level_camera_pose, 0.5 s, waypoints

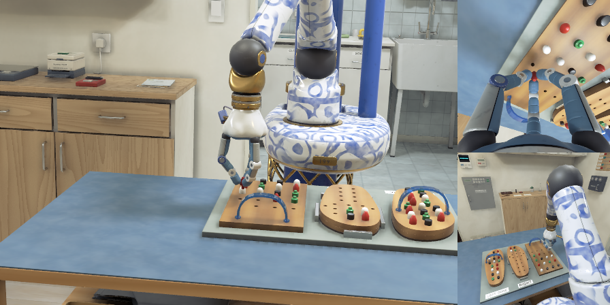R 42 398 1411, 0 100 -1, 100 0 1, 9, tips 0 -12 146, 12 7 146, -10 6 146. Base. Camera 1269, 1 24 97, 100 -3 0
R510600603500600499600500501009t500500500i500500500m500500500 B500500500

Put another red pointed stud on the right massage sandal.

R544596582500600499598501522000t500506497i492496496m507496496
